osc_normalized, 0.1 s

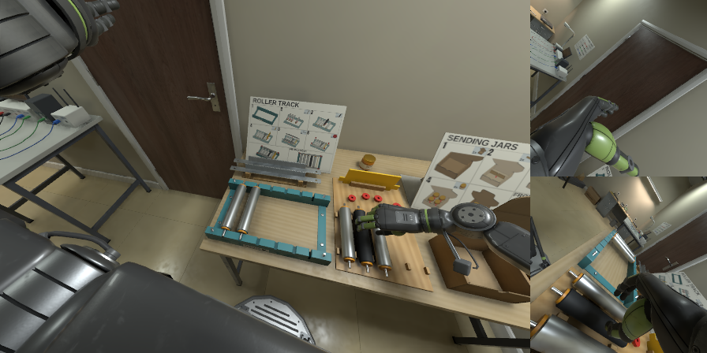R 439 -202 94, 19 21 -96, -11 97 19, 47, tips 16 16 124, 24 78 125, 6 78 125, -10 40 66, -21 39 60. L 382 341 622, 99 -15 3, -15 -99 -2, 96, tips 15 12 123, 21 -106 124, 4 -106 125, -13 -107 122, -28 -104 102. Base. Head 20 48. Camera 95 27 625, 62 23 -75, 34 -94 0

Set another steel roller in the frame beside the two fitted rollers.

[0.011, -0.105, -0.025, 0.004, 0.014, 0.011, 0.01, 0.000, 0.000, 0.000, 0.000, 0.000, 0.000, 0.000, 0.000, 0.000, 0.000, 0.000, 0.000, 0.000, 0.000, 0.000, 0.000, 0.000, 0.000, 0.000, 0.000, 0.000, -1.00, 0.000, 0.000, 0.000, 0.000, 0.000, 0.000, 0.000, 0.000, 0.000, 0.000, 0.000, 0.000, 0.000, 0.000, 0.000, 0.000, 0.000, 0.000, 0.000, 0.000]
